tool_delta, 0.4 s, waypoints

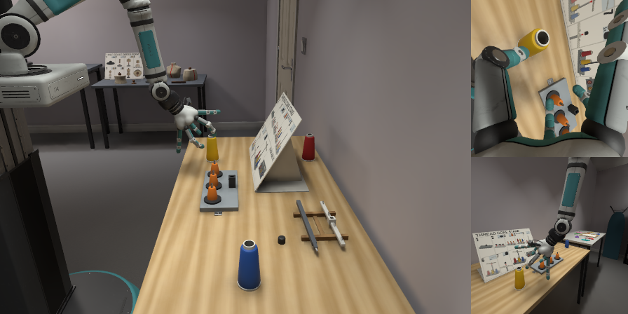R -134 454 1302, 57 79 23, 40 -2 -92, 99, tips 0 -63 147, 113 -37 129, 32 45 147, -32 44 147, -113 -36 129. Base. Camera 589, -1 39 92, 100 2 0

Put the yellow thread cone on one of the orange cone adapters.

R515443509505524498478t500514500i500500500m493490500r507490500l501499500 B500500500
